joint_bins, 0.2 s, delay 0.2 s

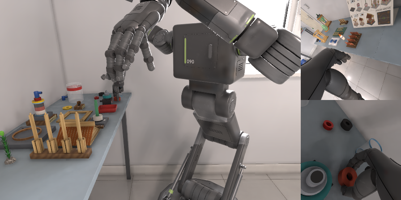R joints 31 116 -97 119 43 -54 156, 39 -634 24, 0 0 -100, -47 -88 0, 41, tips 15 16 124, 24 71 125, 6 71 125, -10 40 65, -21 39 59. L joints 85 21 -51 91 49 -106 50, 549 90 352, 0 0 -100, -100 0 0, 96, tips 15 12 123, 21 -106 124, 4 -106 125, -13 -107 122, -28 -104 102. Torso joints 310. Base. Camera 837 397 419, -71 -64 -31, -66 75 -3

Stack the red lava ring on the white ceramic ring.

124 154 158 141 153 126 94 68 128 129 129 128 128 128 128 128 128 128 128 127 129 128 127 128 128 128 128 128 128 128 255 128 128 128 128 128 128 128 128 128 128 128 128 128 128 128 128 128 128 128
